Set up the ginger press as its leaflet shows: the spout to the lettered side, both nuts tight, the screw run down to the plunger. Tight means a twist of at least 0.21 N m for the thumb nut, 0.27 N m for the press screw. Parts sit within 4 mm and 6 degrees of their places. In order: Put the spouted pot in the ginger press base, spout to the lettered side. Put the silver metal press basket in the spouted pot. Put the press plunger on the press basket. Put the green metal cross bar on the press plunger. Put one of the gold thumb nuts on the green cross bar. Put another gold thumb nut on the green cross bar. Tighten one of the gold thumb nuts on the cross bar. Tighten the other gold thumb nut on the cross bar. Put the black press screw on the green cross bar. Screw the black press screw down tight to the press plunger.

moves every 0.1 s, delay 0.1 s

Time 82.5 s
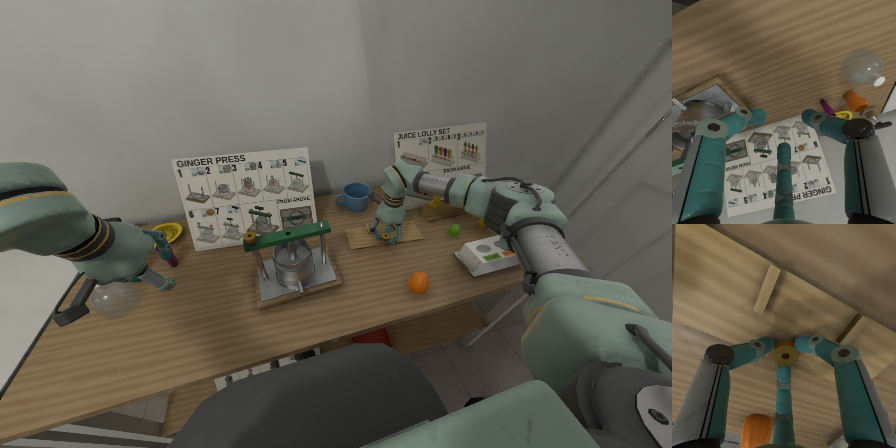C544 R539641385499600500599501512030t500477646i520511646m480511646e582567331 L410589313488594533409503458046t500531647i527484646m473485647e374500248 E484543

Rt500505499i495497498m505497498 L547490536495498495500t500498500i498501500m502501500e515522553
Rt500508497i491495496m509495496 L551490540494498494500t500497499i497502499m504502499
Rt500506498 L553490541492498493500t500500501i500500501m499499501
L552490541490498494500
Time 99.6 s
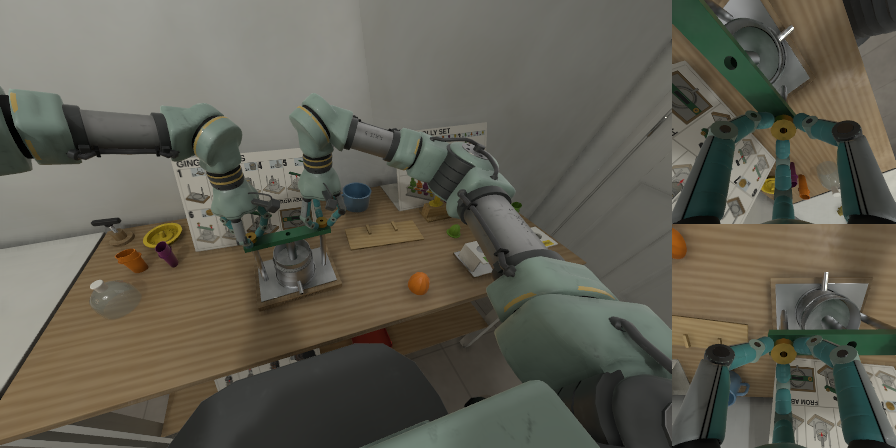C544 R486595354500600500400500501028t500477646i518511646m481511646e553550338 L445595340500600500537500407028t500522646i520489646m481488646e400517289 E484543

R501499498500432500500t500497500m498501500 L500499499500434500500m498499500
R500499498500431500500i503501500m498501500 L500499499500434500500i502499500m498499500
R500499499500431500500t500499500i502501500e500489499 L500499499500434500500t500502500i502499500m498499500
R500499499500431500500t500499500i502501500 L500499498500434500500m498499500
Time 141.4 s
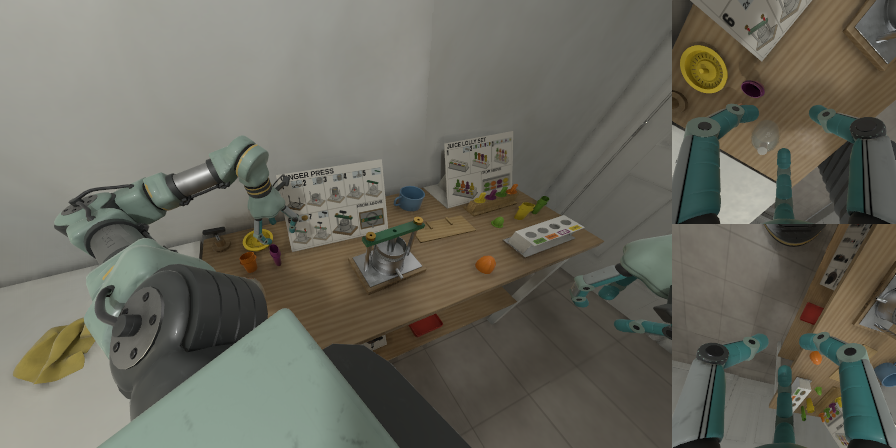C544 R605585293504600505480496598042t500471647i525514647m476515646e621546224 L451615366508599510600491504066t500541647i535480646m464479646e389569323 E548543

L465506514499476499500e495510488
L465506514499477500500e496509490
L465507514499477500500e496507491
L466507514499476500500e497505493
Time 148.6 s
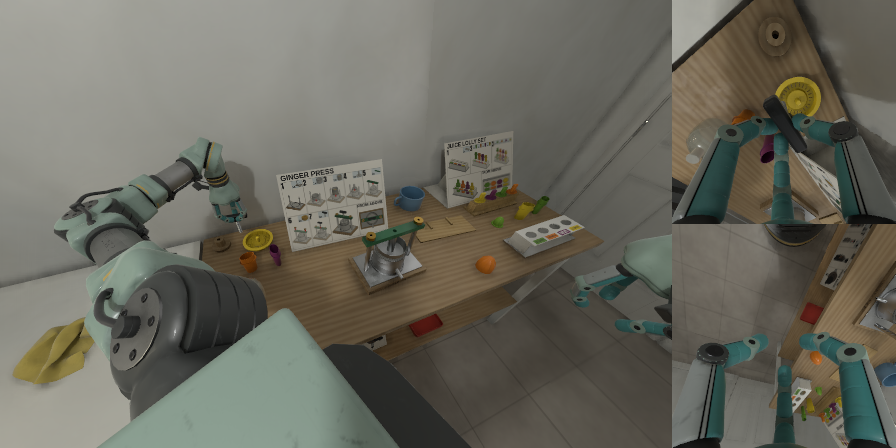C544 R605585293504600505480496598042t500471647i525514647m476515646e621546224 L411626394497600509471490595016t500519647i510490645m490490645e389570322 E548543

L566482488499499499500
L566482488499499500500
L566482488499498500500i494507496m506507496
L567482488
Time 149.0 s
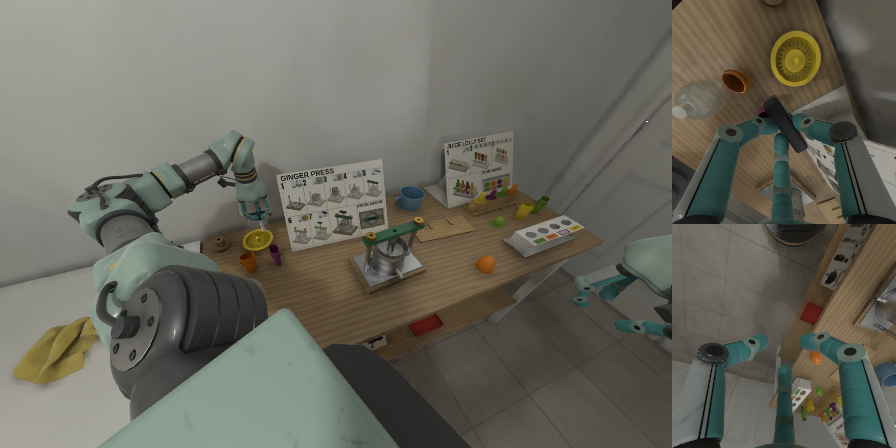C544 R605585293504600505480496598042t500471647i525514647m476515646e621546224 L437620390497600508469491595016t500519647i510490645m490490645e395564332 E548543

L566482487500498499500
L566482487
L566481487
L566481487500499499500
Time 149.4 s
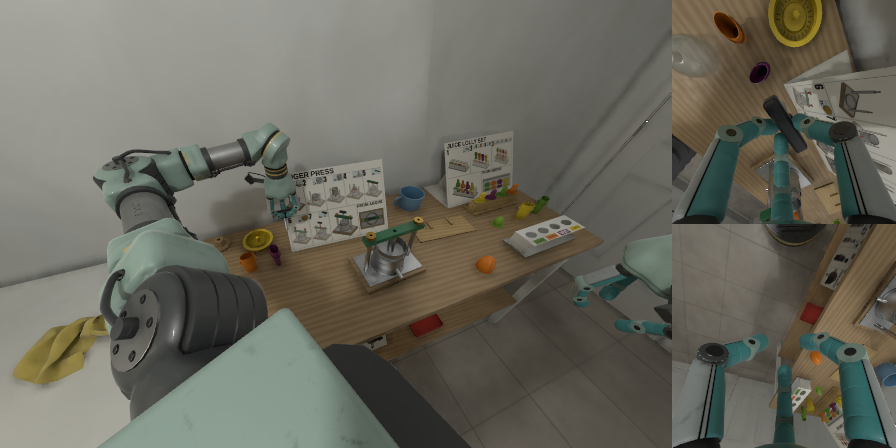C544 R605585293504600505480496598042t500471647i525514647m476515646e620546224 L460615387497600508467491594015t500519647i510490645m490490645e405554342 E548543

L566482488500498499500
L566482488e551473529
L566482488
L566482487500499500500
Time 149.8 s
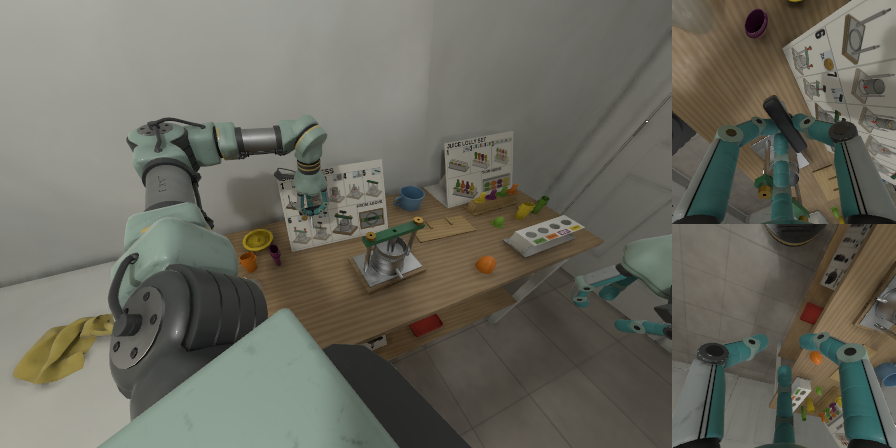C544 R605585293504600505480496598042t500471647i525514647m476515646e620546224 L480610384497600508465491593015t500519647i510490644m490490645e417546350 E548543

L566482488500498500500
L566482488
L566482488
L566482487500499499500
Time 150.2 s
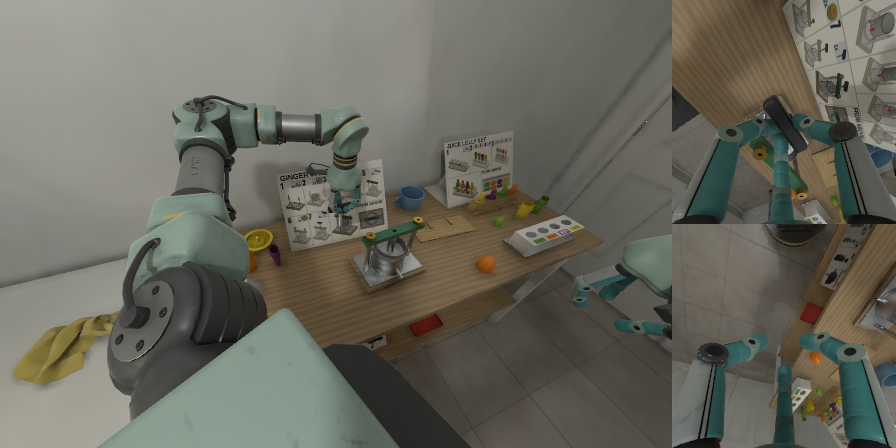C544 R604585293504600505480496598042t500471647i525514647m476515646e620546224 L502604380496600508464491593015t500519647i510490644m490490645e436538357 E548543

L566482487500498499500
L566483488
L564488488
L559494489500499500500
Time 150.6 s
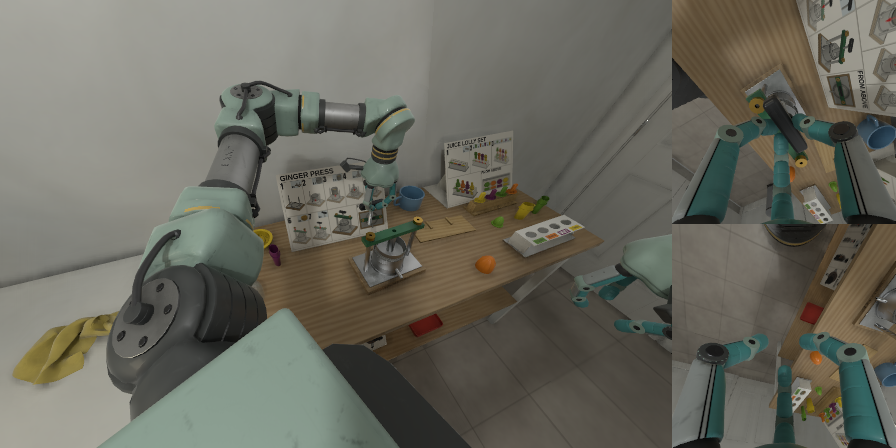C544 R604585293504600505480496598042t500471647i525514647m476515646e620545224 L525599376496600508462492592015t500519647i510490644m490490645e457534360 E548543

L542504491
L523511494
L508511497
L501506498
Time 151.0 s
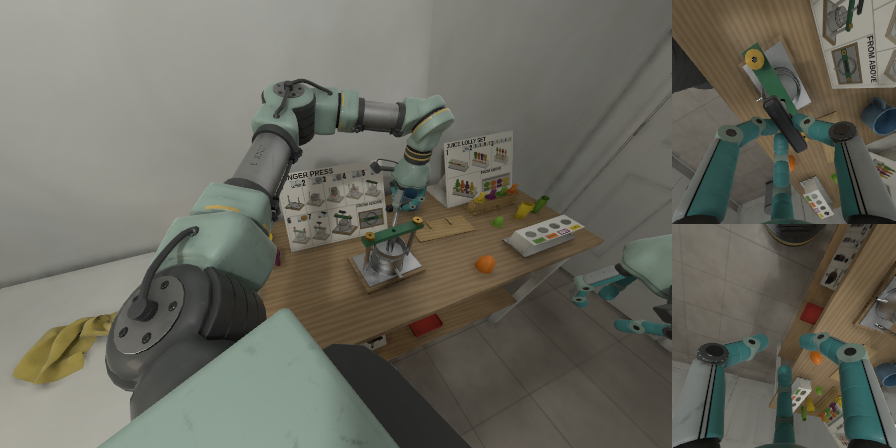C544 R604585293504600505480495598042t500471647i525514647m476515646e619545224 L541599374496600507461492592015t500519647i510490644m490490645e473533359 E548543

L499501499
hold
hold
hold
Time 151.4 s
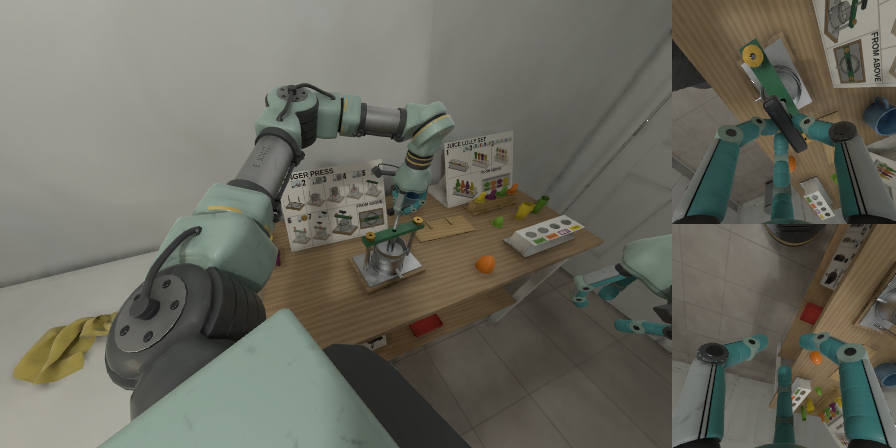C544 R604585293504600505480496598042t500471647i525514647m476515646e620545224 L542601374496600507461492592015t500519647i510490644m490490645e474535359 E548543

hold
hold
hold
L498499498
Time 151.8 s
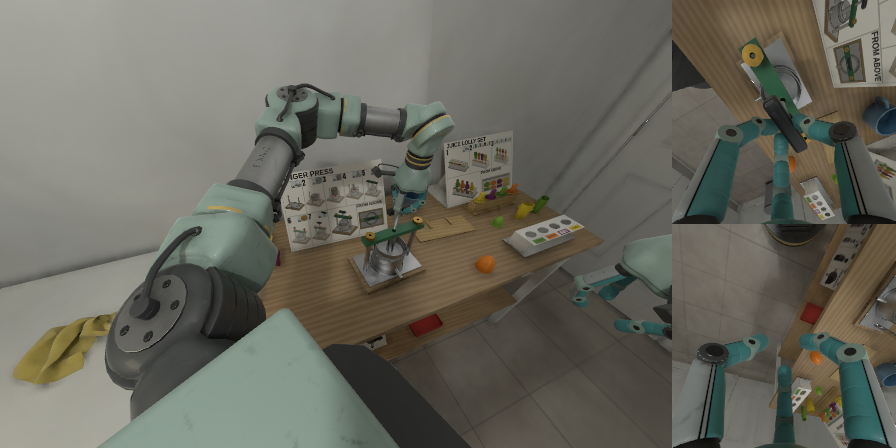C544 R604585293504600505480496598042t500471647i525514647m476515646e620545224 L542601374496600507461492592015t500519647i510490644m490490645e474535359 E548543

hold
hold
L500498498
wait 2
L500499498501499499500
L500501498502499499500e503498499
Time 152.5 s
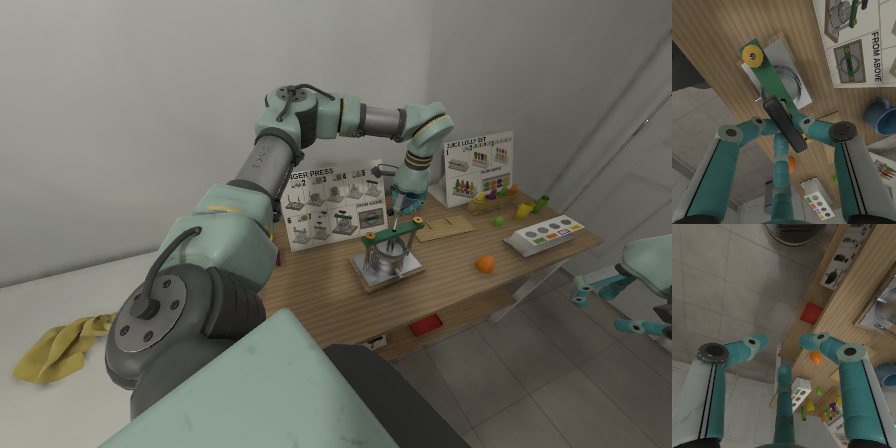C544 R604585293504600505480496598042t500471647i525514647m476515646e620545224 L542602374496600507461492592015t500519647i510490644m490490645e474535360 E548543

L499504498503499499500e502501500
L499505498503500499500e503502500
L499506498
L500506498
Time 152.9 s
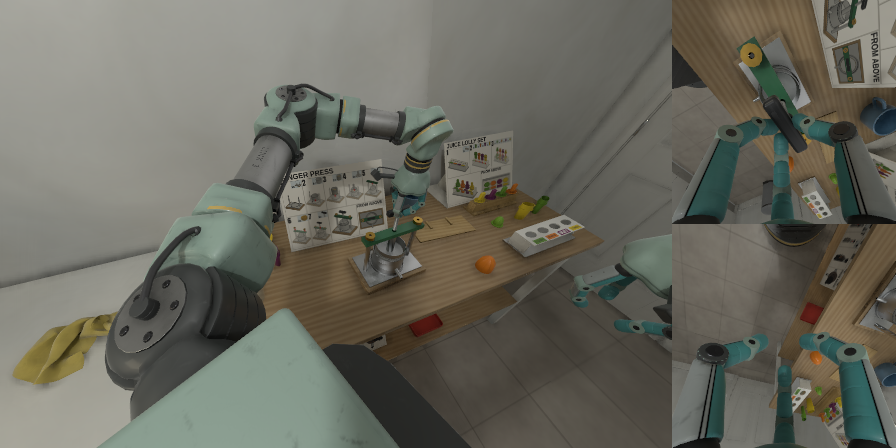C544 R604585293504600505480496598042t500471647i525514647m476515646e620546224 L542603374498599510460489591015t500519647i510490644m490490645e473535360 E548543

hold
L500501498
hold
hold
L499499498500509500500
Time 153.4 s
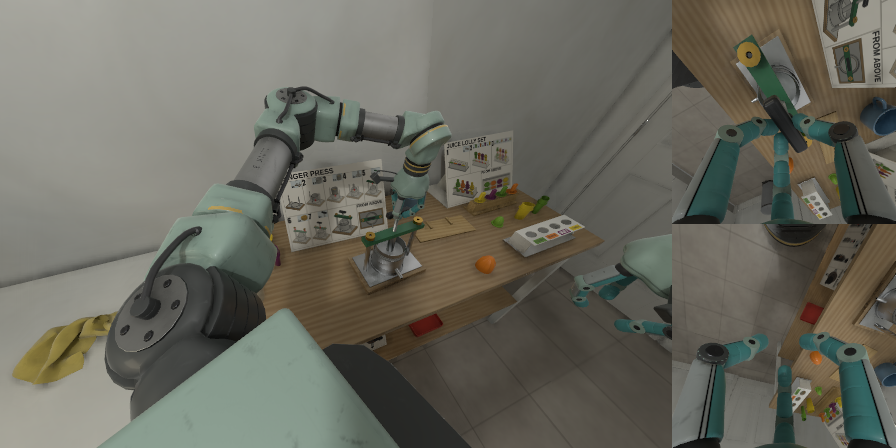C544 R604585293504600505480496598042t500471647i525514647m476515646e620545224 L542605374498599511460489591015t500519647i509490644m490490645e473536360 E548543

L498499497500520500500
L498499497500532500500
L497499498500541500500
L497499498500545500500i498508497
